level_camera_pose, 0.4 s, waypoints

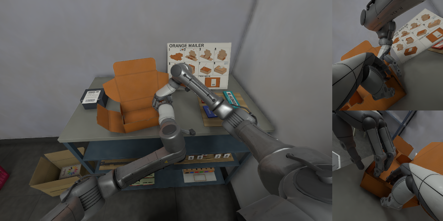R -14 532 572, 1 100 0, -96 1 -27, 35, tips 14 25 134, 25 76 136, 6 76 135, -11 76 131. L 3 496 493, -9 80 59, 14 60 -79, 40, tips 14 -23 134, 25 -78 135, 6 -79 135, -11 -79 131. Base. Head -19 44. Camera 1409, 0 69 73, 100 0 0
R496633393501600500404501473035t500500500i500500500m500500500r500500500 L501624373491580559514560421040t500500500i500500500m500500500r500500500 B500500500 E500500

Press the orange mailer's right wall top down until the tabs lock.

R496637394501600500404501473035 L500629374490583554514555418025i499522495r500499500 E501500
